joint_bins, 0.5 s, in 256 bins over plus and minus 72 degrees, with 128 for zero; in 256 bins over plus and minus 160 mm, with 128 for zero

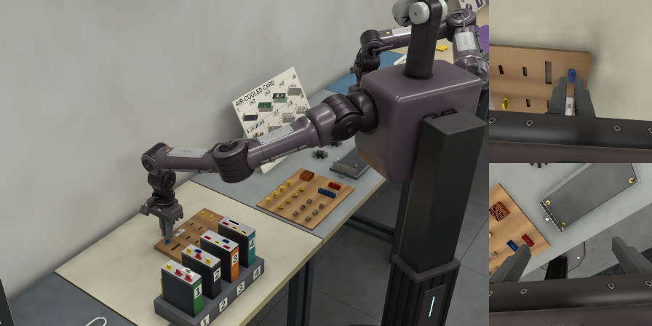R joints 112 36 -115 104 -74 14 156, 475 -158 239, 0 0 -100, 0 -100 0, 110. L joints 13 74 -24 58 -73 -7 0, 351 642 55, -1 0 -100, 89 46 -1, 10. Torso joints 847. Base. Camera -1050 1032 1221, 77 -36 -53, -42 -91 0

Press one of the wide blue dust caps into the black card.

128 128 128 128 128 128 128 255 131 125 127 124 128 127 126 23 128 128 128 128
